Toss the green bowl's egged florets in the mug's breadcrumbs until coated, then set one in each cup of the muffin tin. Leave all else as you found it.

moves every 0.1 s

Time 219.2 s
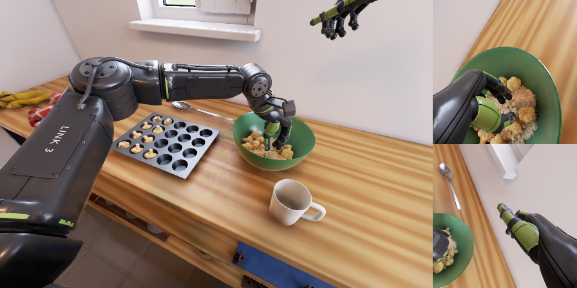C542 R573524366500600500475500597000t564596580i523581605m505584611r487578605l468569591e591513278 L546590352498599486411492456022t515472624i524435626m507435625r490460566l479461560e452535326 E515542

L504500516495497483500
L505500515495498483500
L505500516496498484500e493523503
L505500515496497484500
L505500515496497484500
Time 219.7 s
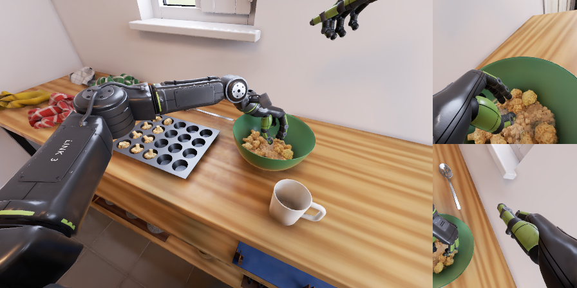C542 R573524366500600500475500597000t564596580i523581605m505584611r487578605l468569591e592513278 L550590360529593477414515451023t515472624i524434625m507434625r490460566l479461560e446548328 E515542

L503501512496498487500
L502500507497499492500
L501499503499499495500
L501499500
hold
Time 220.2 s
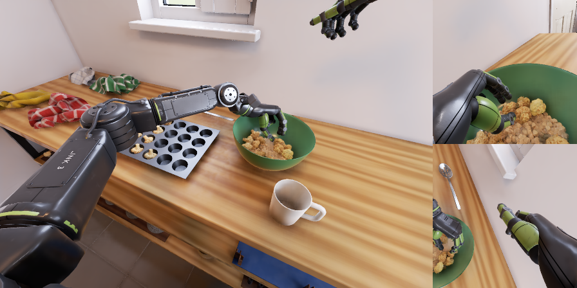C542 R573524366500600500475500597000t564596580i523581605m505584611r487578605l468569591e592513278 L552590365543587474418525448023t515472624i524434625m507434625r490460566l479461560e445556328 E515542

hold
hold
hold
L508506495
L516512492
L515516492
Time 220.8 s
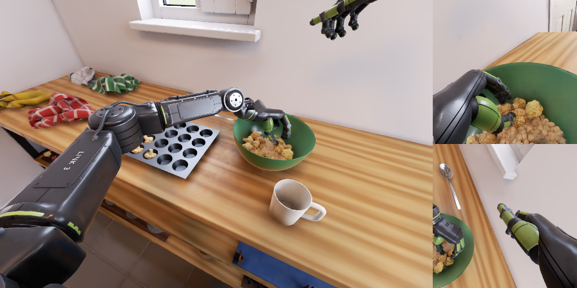C542 R573524366500600500475500597000t564596580i523581605m505584611r487578605l468569591e592513278 L557594363543587474418525448023t515472624i524434625m507434625r490460566l479461560e448558328 E515542

L510515494t500494500i500505500m500505500
L505511495
L502506497500500500500i500501500m500505500
L502507497t499499499m500505500
L503507497m500505500
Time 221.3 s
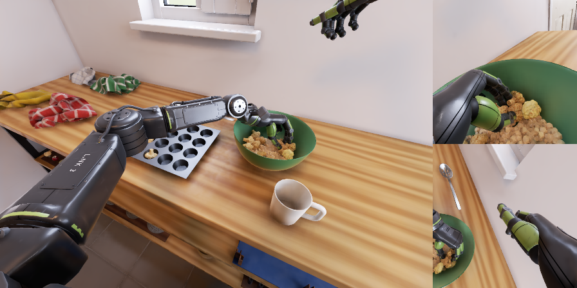C542 R573524366500600500475500597000t564596580i523581605m505584611r487578605l468569591e592513279 L559597362544586474419526448019t516471625i524435626m507440626r490460566l479461560e451560328 E515542

Lm500505500
L501506497m500506500
L501506497t499499500m500506500
Lt500497500i499502500m500501499
Lt500492498i499504499m499502498r500500498l500500498
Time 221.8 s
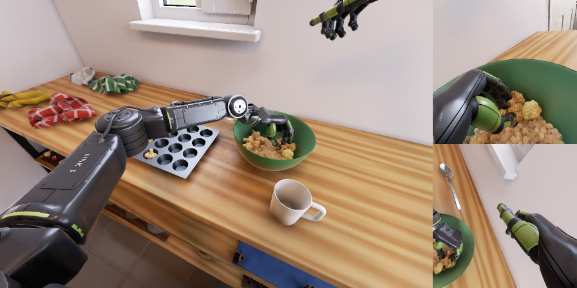C542 R573524366500600500475500597000t564596580i523581605m505584611r487578605l468569591e592513279 L559597362544586474419526448017t516472625i524435626m507446625r490460566l479461560e451560328 E515542

L501505497t500491498m499501498r500500497
L501503497t500492498l501500497
L502499497500500501500r500500497e501494500
L502491498r500500497l501499498
L501483498l500499498
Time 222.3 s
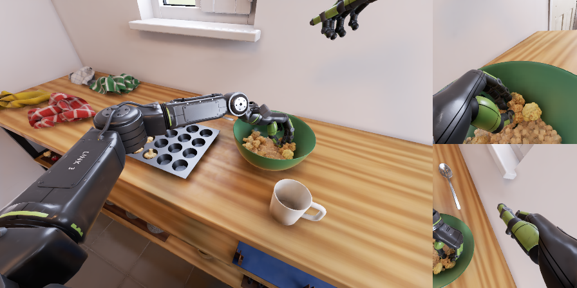C542 R573524366500600500475500597000t564596580i523581605m505584611r487578605l468569591e591513279 L559595362543587474418525448011t515468623i523437625m506447624r490460562l479461556e451558328 E515542

L500477498t500495499i500503499m500501500r500499498
L499476499t500496499r500499498l500499498
L499484499t499501502i501502501m501502502r500500505l500501504
Lt499501502m501502501
Lt499500502i500502501
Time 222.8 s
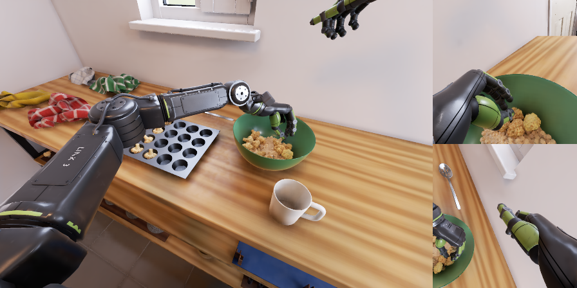C542 R573524366500600500475500597000t564596580i523581605m505584611r487578605l468569591e591513278 L559587362543587474418525448005t515465624i524441625m506449625r490460564l479461558e450553328 E515542

Lt500496500i500505500m500501500l500500502
Lt500495500i500505500
Lt500495500i500505500
Lt500495500i500505500
Lt500497499i499502499m500502499
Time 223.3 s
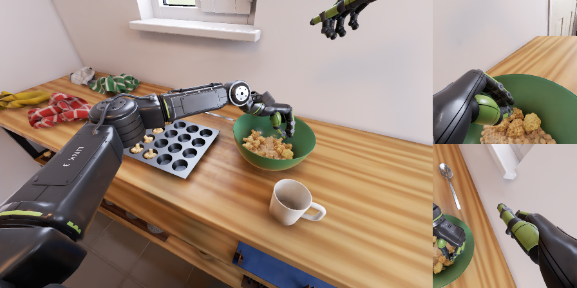C542 R573524366500600500475500597000t564596580i523581605m505584611r487578605l468569591e591513278 L559587361543587474418525448000t515459625i524448626m507449626r490460566l479461560e450553328 E515542

Lt501492497i499504498m499504498r500500498l500500498
Lt501489496i498505498m499506497r500500497l501500497
Lt500496499i500502500m500502499
Lr500500497l501500497
Lr500500497
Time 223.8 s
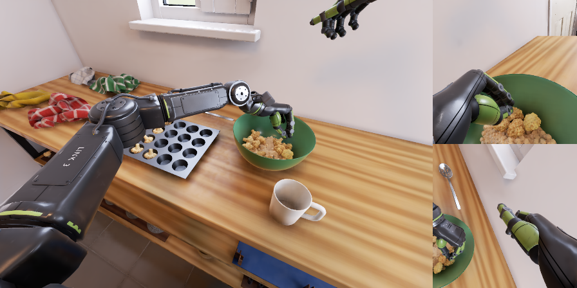C542 R573524366500600500475500597000t564596580i523581605m505584611r487578605l468569591e591513278 L559587362543587474418525448000t515458624i524449625m507450625r490460562l479461556e450553328 E515542

Ll500499498
Lr499499498
Lm499502499r499499499
hold
hold
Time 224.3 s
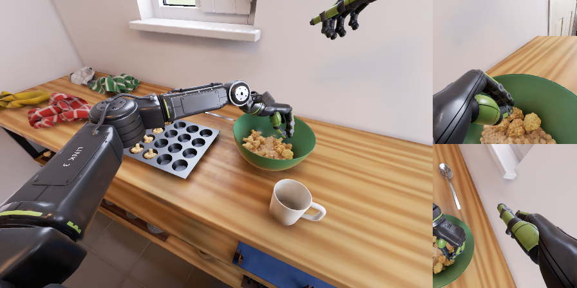C542 R573524366500600500475500597000t564596580i523581605m505584611r487578605l468569591e591513278 L559587362543587474418525448000t515458624i524449625m506450625r490459560l479460555e450553328 E515542

hold
hold
hold
L498499497501502501500t500499499i500499500m500499499r500500501l500500501
L495499494503505503500t500510501i502487502m501488501r500500502l500500502
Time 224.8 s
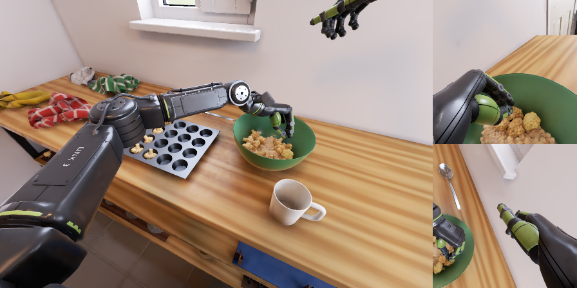C542 R573524366500600500475500597000t564596580i523581605m505584611r487578605l468569591e591513278 L558587361541587474417524450000t515459624i524448625m506449625r490459561l479460555e450553328 E515542

L491499490506508505500t500520501i501482501m501475502r500501505l500501504
L489499487508511507500t500525500i500480500m500475500
L487500486508513508500i499486499l501501503
L487500485509513508500i499489499r500500502
L487500485509514508500e496490499
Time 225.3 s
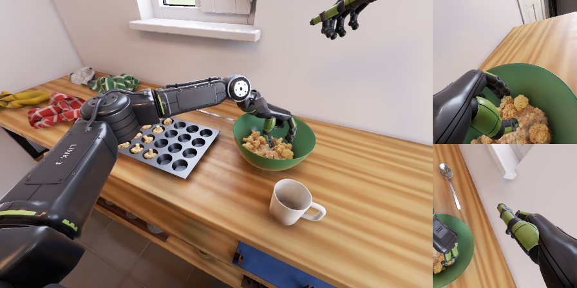C542 R573524366500600500475500597000t564596580i523581605m505584611r487578605l468569591e591513278 L552588354524595482405518473045t515484624i524424626m506423625r490460566l479461559e448551328 E515542

L487501485509514508500
L486501485509513508500
L486501485509513509500
L487500485509513509500
L488500485508513508500
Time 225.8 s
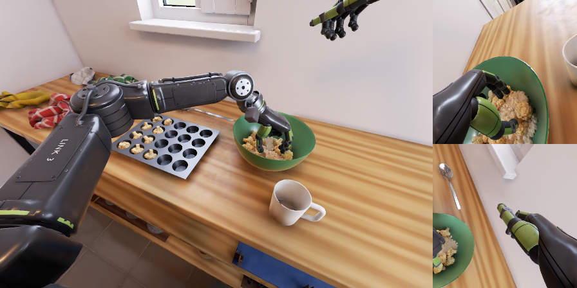C542 R573525366500600500475500597000t564596580i523581605m505584611r487578605l468569591e592513278 L544590347505600495400505500047t515484624i524422625m506422625r490460566l479461560e446546328 E515542

L491500489506509505500
L494500493503506503500
L497500496501503502500
L499499498
hold
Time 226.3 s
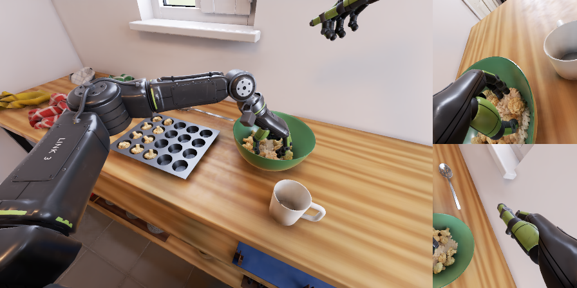C542 R573525366500600500475500597000t564596580i523581605m505584611r487578605l468569591e592513278 L541590345500600500400500508047t515484624i524422625m506422625r490460566l479461560e446545328 E515542

hold
hold
hold
L501508499
L503517498501500500500
L502520498
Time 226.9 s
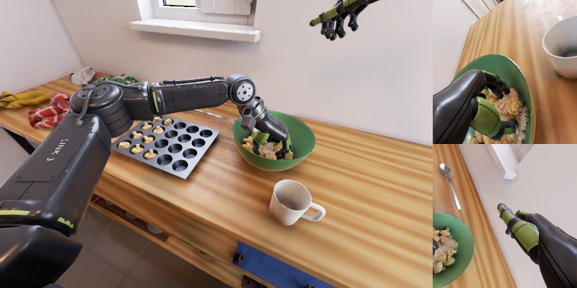C542 R573525366500600500475500597000t564596580i523581605m505584611r487578605l468569591e592513278 L542594345500600500400500508047t515484624i524422625m506422625r490460566l479461560e446547328 E515542

L501518499t500494500i500505500m500505500e503508501
L499513499e500503500
L499507499i500505500e500503500
L499502499t500496500i500505500m500505500
L500501499t500497500i500505500m500505500
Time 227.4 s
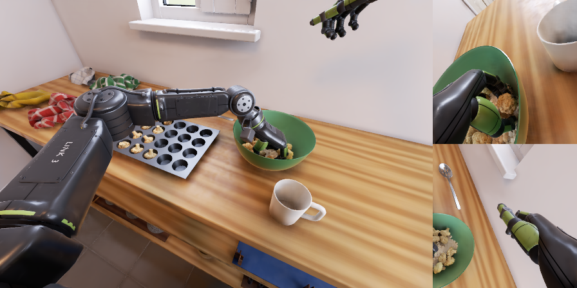C542 R573524366500600500475500597000t564596580i523581605m505584611r487578605l468569591e592513278 L542600345500600500400500508036t515478624i524428625m506428625r490460566l479461560e446548328 E515542

L500500499t500497500i500505500
Lt500497500i500505500m500505500
Lt500497500i500505500m500505500
Lt500496500i500506500
Lt500501500i500501500m500505500
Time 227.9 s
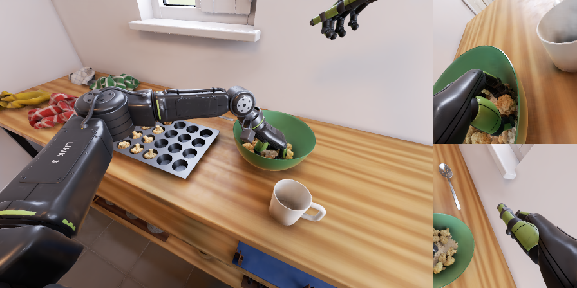C542 R573524366500600500475500597000t564596580i523581605m505584611r487578605l468569591e592513278 L542600345500600500400500508027t515476624i524434626m506434625r490460566l479461560e446549328 E515542

L499498499t500496499i499503499m500502499
L499496499t501491498i499505498m500504498r500499498l500500498
L500492499t501488498i499507498m500504498r500500497l500500497
L500486499t501490498i499505499m500503499l501500497
L500481499m500503499r500500497l501499497
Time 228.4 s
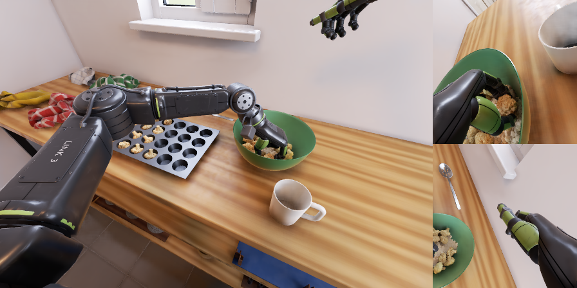C542 R573524366500600500475500597000t564596580i523581605m505584611r487578605l468569591e592513278 L542597344500600500400500508023t515474624i524435625m506437625r490460564l479461557e446547328 E515542

L499478500r500500497
L499477500l500500498
L500485499r500500497l500500498
Lt501491498i499506498l500500498
Lm500504499r500499497l500499498
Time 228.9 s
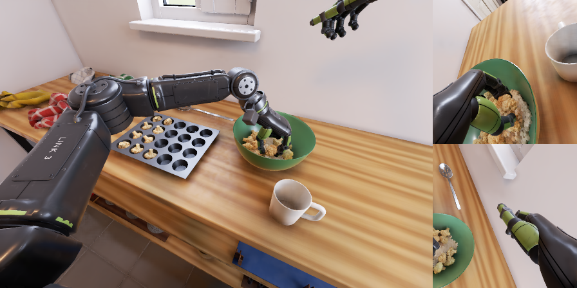C542 R573524366500600500475500597000t564596580i523581605m505584611r487578605l468569591e592513279 L542589345500600500400500508023t515474624i524435626m506437625r490460560l479460554e446544328 E515542

Lr500499497l500499498
Lt501490498
L499499499r500499498
Ll500499499
Lt501489498i499506499r500499499
